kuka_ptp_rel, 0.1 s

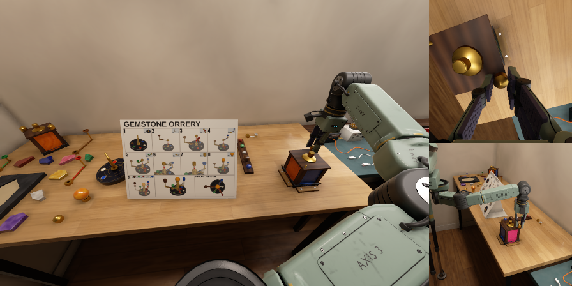R joints 68 106 -83 62 -78 103 -87, 736 -356 140, 0 0 -100, 99 -11 0, 22. Torso joints 593. Base. Camera 242 9 515, 78 8 -62, 10 -99 0

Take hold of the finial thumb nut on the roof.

PTP_REL {A1 -0.02, A2 0.32, A3 -0.58, A4 -0.19, A5 0.56, A6 -0.30, A7 10.73}
GRIP(18.8)
